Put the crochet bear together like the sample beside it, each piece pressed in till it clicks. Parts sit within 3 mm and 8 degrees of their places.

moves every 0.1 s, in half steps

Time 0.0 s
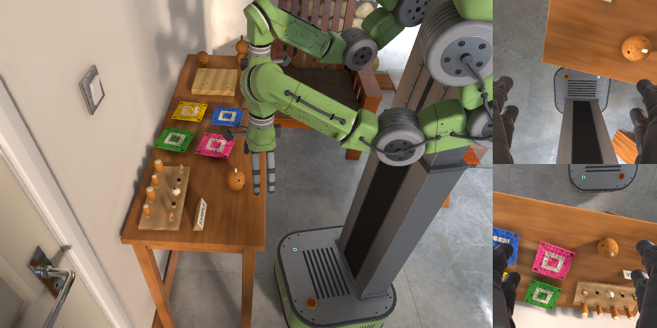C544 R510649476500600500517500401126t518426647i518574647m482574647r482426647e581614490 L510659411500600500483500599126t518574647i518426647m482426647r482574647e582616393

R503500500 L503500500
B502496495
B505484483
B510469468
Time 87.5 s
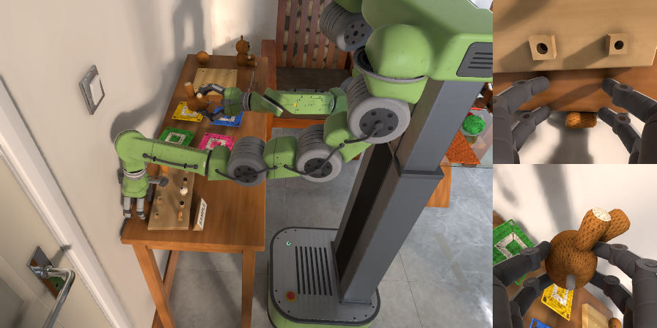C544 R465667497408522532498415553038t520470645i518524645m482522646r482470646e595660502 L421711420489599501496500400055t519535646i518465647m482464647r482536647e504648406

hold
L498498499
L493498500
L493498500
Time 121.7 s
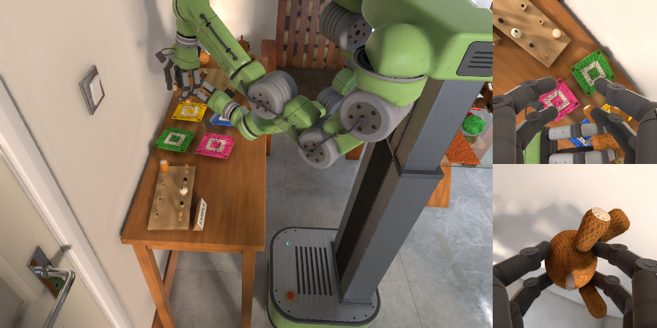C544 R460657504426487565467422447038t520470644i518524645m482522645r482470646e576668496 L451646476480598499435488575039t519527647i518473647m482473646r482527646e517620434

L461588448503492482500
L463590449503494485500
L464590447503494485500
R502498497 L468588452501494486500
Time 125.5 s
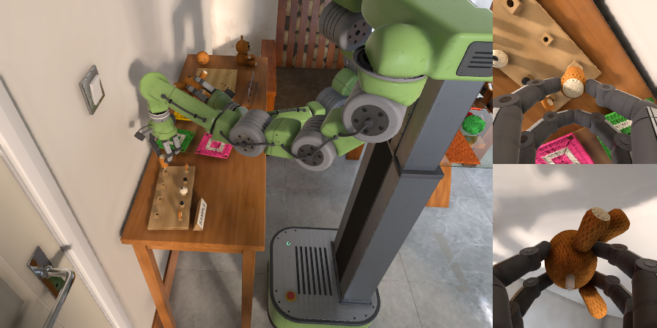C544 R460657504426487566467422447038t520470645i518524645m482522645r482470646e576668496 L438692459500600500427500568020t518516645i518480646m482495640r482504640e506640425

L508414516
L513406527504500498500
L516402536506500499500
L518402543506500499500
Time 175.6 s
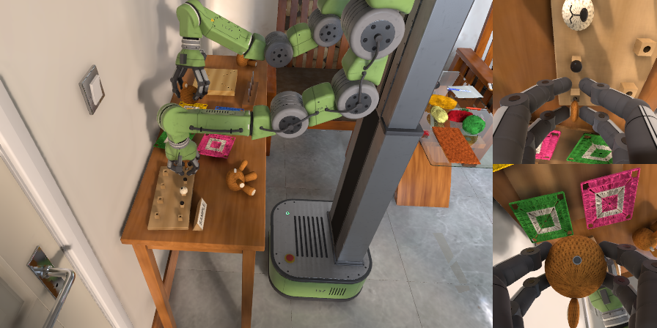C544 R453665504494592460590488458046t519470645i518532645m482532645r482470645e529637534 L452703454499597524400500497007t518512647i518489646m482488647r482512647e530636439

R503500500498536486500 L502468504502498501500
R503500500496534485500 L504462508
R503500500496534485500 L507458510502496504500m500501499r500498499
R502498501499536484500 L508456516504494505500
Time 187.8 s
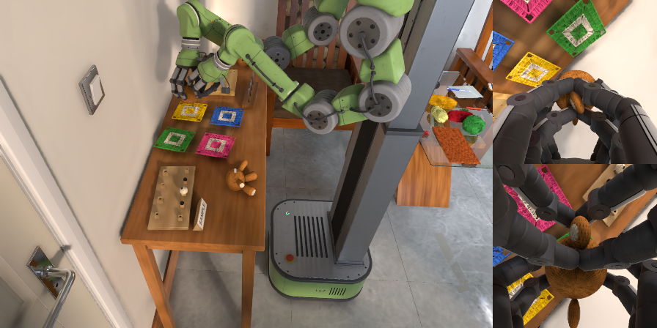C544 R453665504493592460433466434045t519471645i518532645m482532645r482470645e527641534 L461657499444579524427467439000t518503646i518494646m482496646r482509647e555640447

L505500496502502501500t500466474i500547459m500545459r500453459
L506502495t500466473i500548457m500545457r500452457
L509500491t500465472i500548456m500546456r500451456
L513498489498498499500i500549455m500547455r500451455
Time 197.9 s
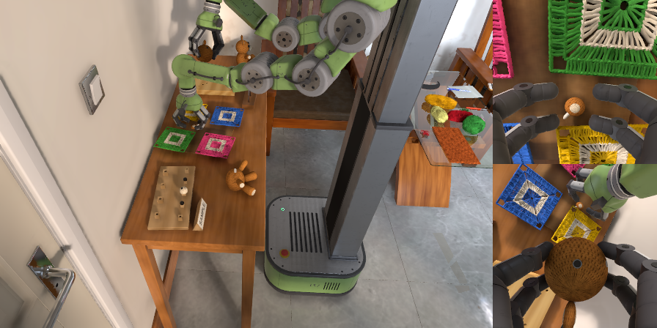C544 R462654556481592465416466458043t520472644i518530645m482532645r482470645e538633554 L450710517500600500402500521032t519524631i518476631m482477631r482523631e513628477

L501526498
L504526498
L502522497
L501516498
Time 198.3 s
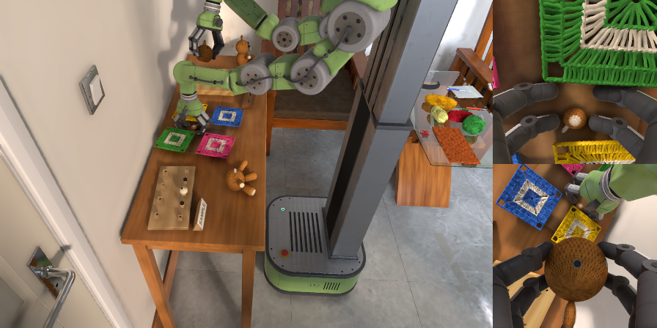C544 R462654556481592465416466458043t520472644i518530645m482532645r482470645e538633554 L450715517500600500403500522032t519524631i518476631m482477631r482523631e513629478

L501510498
L504506498
Lr500501500
hold
Lt500499500i500500501
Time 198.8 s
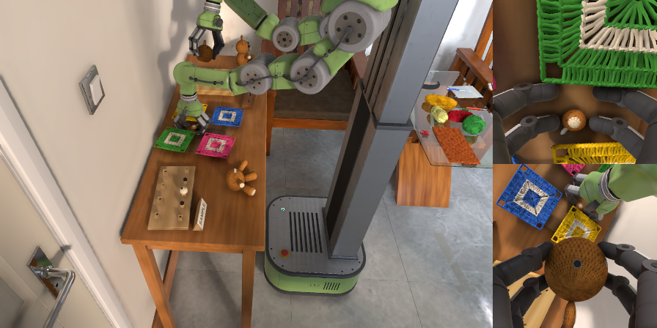C544 R462654556481592465416466458043t520472644i518530645m482532645r482470645e538633554 L450715517499600500402499522032t519524630i518477630m482477630r482523630e512629478

Lt500497501i500502501m500502501r500498501
Lt500495501i500504501m500504501r500496501
Lt500496500r500495500
Lt500497500i500505500m500505500r500495500
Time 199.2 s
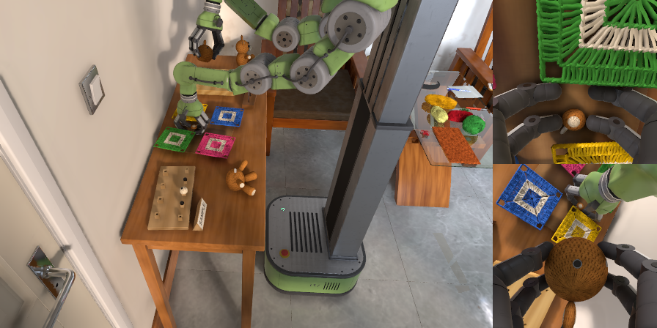C544 R462654556481592465416466458043t520472644i518530645m482532645r482470645e538633554 L450715518499600500403499522024t519519631i518480630m482480630r482519630e512629478

Lt500498500i500505500m500505500r500495500
Lt500498500m500502500r500498500
Lt500497500i500504500m500499500r500501500
Lt500497500i500504500r500501500
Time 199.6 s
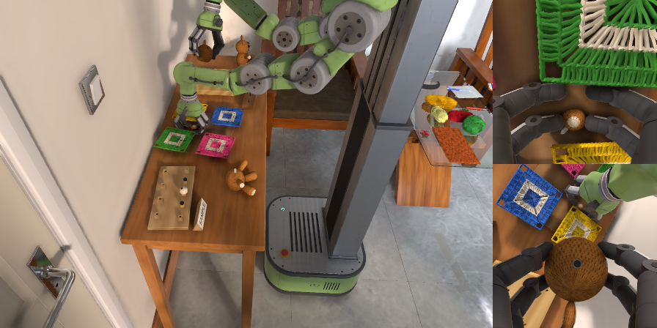C544 R462654556481592465416466458043t520472644i518530645m482532645r482470645e538633554 L450715518499600500403499522016t519516630i518485630m482481630r482518630e512629478

Lt500497500i500504500
Lt500497501i500504501
Lt500497501i500504501
Lt500497501i500504501
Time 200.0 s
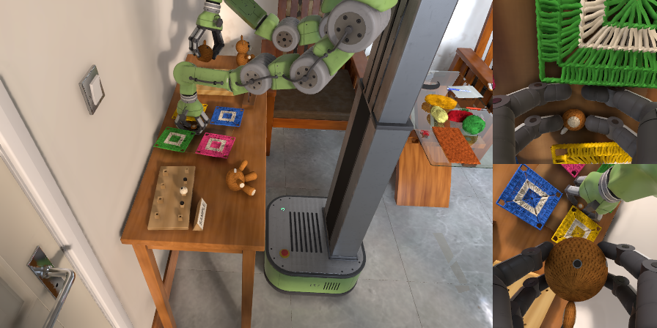C544 R462654556481592465416466458043t520472644i518530645m482532645r482470645e538633554 L450715518499600500403499522007t519513630i518490630m482481630r482519630e512629478

Lt500497500i500504500
Lt500497500i500504500
Lt500497500i500504500
Li500504501
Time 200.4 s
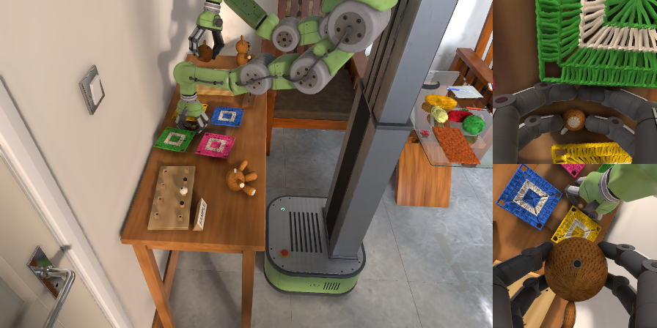C544 R462654556481592465416466458043t520472644i518530645m482532645r482470645e538633554 L450715518499600500403499522000t519509630i518494630m482481630r482519630e512629478

Lt500498501
Rt498542479i501441462m501440456r501558458 Lt500497501
Ri501441462m501440456r501558458 Lt500497500
Ri501441462m501440456r501558458 Lt500497500i500501500
Lt500497500
Ri501441462m501440456r501558458
Ri501441462m501440456r501558458 L505506496t500500499i500503498m500502499r500497499
Ri501441463m501440456r501558458 Lt500499498i500506497m500505498r500494498
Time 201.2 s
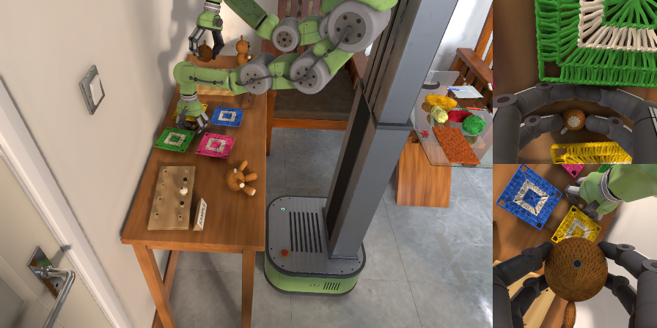C544 R462654556481592465416466458043t520472645i518530645m482532645r482470645e538633554 L450715518499600500403499522000t519507631i518494630m482480630r482519630e512629478

Ri501441463m501440456r501558458
Ri501441462m501440456r501558458
Ri501441462m501440456r501558458
Ri501441463m501440456r501558458
Ri501441463m501440456r501558458
Ri501441463m501440456r501558458
Ri501441463m501440456r501558458 L505498496
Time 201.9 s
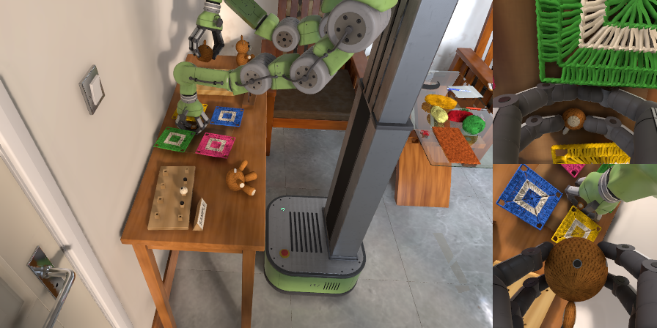C544 R462654556481592465416466458043t520472645i518530645m482532645r482470645e538633554 L450716518499600500402499522000t519508630i518496630m482482629r482517630e512629478

Ri501441463m501440456r501558458 L505492496
Ri501441463m501440456r501558458 L502486497
Ri501441463m501440456r501558458 L501482498r500498499
Ri501441463m501440456r501558458 L501478498t500497498m500503499r500498499
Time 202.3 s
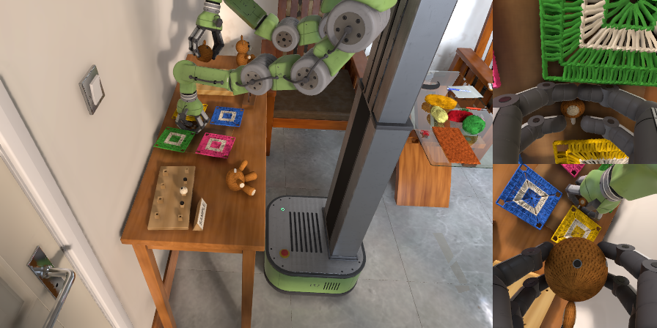C544 R462654556481592465416466458043t520472645i518530645m482532645r482470645e538633554 L450714517499600500403499522000t519508630i518496630m482485628r482514629e513629477

Ri501441463m501440456r501558458 L504478498i500505498
Ri501441463m501440456r501558458 L502478497t500499500i500500501m500499502r500500502
Ri501441463m501440456r501558458 L502480497t500497500m500502502r500498502
Ri501441462m501440455r501558458 L501480498t500496501r500497502
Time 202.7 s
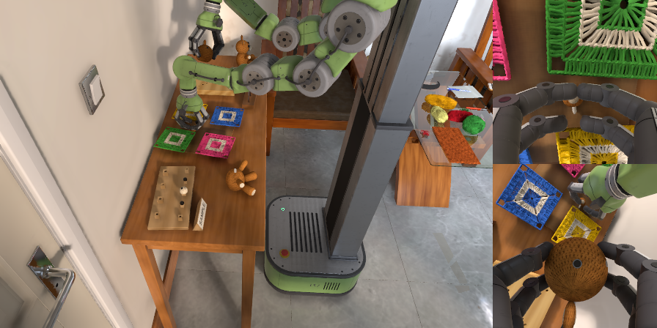C544 R462654556481592465416466458043t520472645i518530645m482532645r482470645e538633554 L450709517499600500403499522000t519508631i518495631m482485630r482513630e514628477

Ri501441462m501440455r501558457 L503482500t500496500m500504501r500496501
Ri501441462m501440455r501558457 L501480498m500504500r500495500
Ri501441462m501440455r501558457 L502482497m500505501r500495500e496488502
Ri501441462m501440455r501558458 Lm500505500r500495500
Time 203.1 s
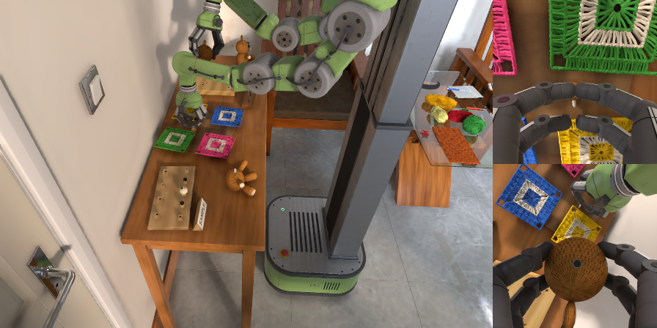C544 R462654556481592465416466458043t520472645i518530645m482532645r482470645e538633554 L450706517499600500403499522000t519506632i518494632m482490631r482508631e514627476

Ri501441462m501440455r501558458 Lm500505500r500496500
Ri501441462m501440455r501558458 L501498498t500498498i500504498m500501499r500499499
Ri501441462m501440455r501558457 L501492498t500504503i500498503m500495504r500505504
Ri501441462m501440455r501558457 L501486498t500528516i500472516m500471516r500530517
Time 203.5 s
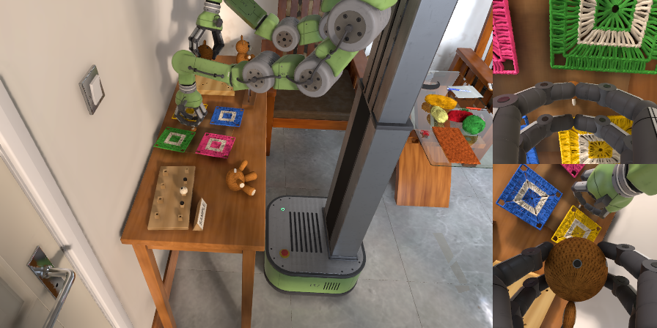C544 R462654556481592465416466458043t520472645i518530645m482532645r482470645e539632554 L450705517499600500403499522000t519507632i518493633m482491632r482507632e514627476

Ri501441462m501440455r501558457 L502472497500498500500t500556517i500447517m500449518r500553518
Ri501441463m501440455r501558458 L504454495500496500500t500559509i500443510m500442509r500559509
Ri501441463m501440455r501558458 L504452491499486502500t500540499i500457499r500541499
Ri501441462m501440455r501558457 L503460485498474503500m500480496
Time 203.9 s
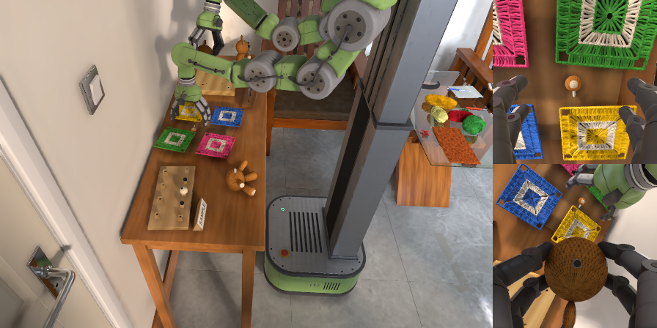C544 R462654556481592465416466458043t520472645i518530645m482532645r482470645e539632554 L450697517499600500402499518118t519569648i518435649m482433649r482567649e516625475

Ri501441462m501440455r501558457 L502476480496466505500m500493498r500507498
Ri501441463m501440455r501558458 L502488480496462505500
Ri501441463m501440455r501558458 L502496480498462503500
Ri501441463m501440455r501558458 L502498480498462503500
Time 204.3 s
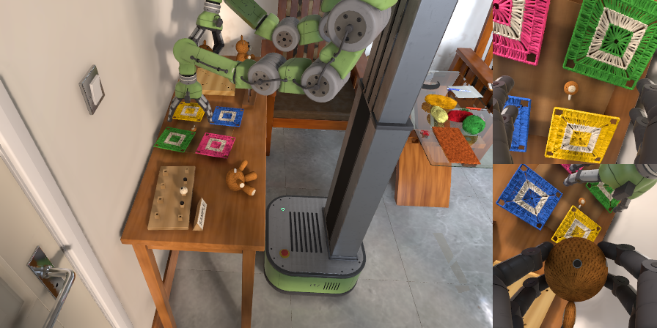C544 R462654556481592465416466458043t520472645i518530645m482532645r482470645e538632554 L450694513496600497400496492126t519574647i518427647m482426646r482574647e518627474

Ri501441462m501440455r501558457 L504498478496462505500
Ri501441462m501440455r501558457 L504498478496462505500
Ri501441463m501440455r501558458 L504498478496462505500
Ri501441463m501440455r501558458 L502498477496462505500
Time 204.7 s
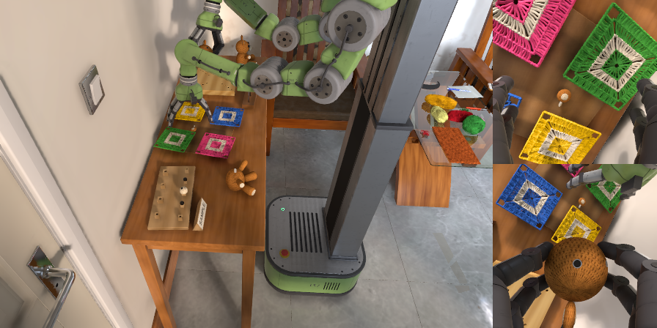C544 R462654556481592465416466458043t520472645i518530645m482532645r482470645e538632554 L450694509494600494407492465126t519574647i518426647m482426646r482574647e520629472

Ri501441463m501440455r501558458 L502498480498462503500
Ri501441463m501440455r501558458 L502498480498462503500
Ri501441463m501440455r501558458 L502498480496464505500
Ri501441463m501440455r501558458 L504498478496464505500
